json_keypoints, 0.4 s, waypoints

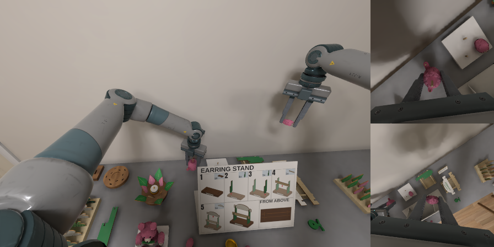R 768 -178 385, -1 0 -100, -24 -97 0, 38. L 632 201 57, 0 0 -100, -5 -100 0, 52. Base. Camera 139 35 746, 74 32 -60, 39 -92 0
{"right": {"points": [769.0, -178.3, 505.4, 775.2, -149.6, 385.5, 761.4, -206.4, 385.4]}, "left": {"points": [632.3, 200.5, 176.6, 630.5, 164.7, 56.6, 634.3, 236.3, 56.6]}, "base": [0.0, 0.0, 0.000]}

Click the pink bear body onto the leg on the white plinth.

{"right": {"points": [768.2, -178.2, 506.1, 773.4, -154.4, 386.1, 761.9, -201.5, 386.1]}, "left": {"points": [645.7, 179.7, 271.7, 654.8, 150.0, 151.8, 637.7, 209.4, 151.7]}, "base": [0.1, 0.0, 0.000]}
